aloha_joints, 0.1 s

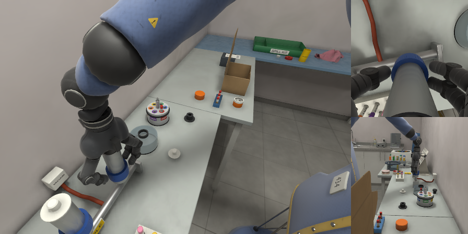R joints 147 -12 -135 98 -23 47 -60, 665 223 125, 1 -1 -100, -6 -100 1, 61, tips 0 -43 169, 15 41 170, -15 41 170. Torso joints 443. Camera 393 352 545, 41 -64 -65, -83 -56 3
[2.570, -0.210, -2.364, 1.716, -0.408, 0.829, -1.055, 0.40, 0.000, -0.043, 0.169, 0.015, 0.041, 0.170, -0.015, 0.041, 0.170, 0.443]

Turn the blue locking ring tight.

[2.594, -0.232, -2.408, 1.721, -0.319, 0.833, -1.369, 0.40, 0.000, -0.043, 0.169, 0.015, 0.042, 0.170, -0.015, 0.041, 0.170, 0.444]
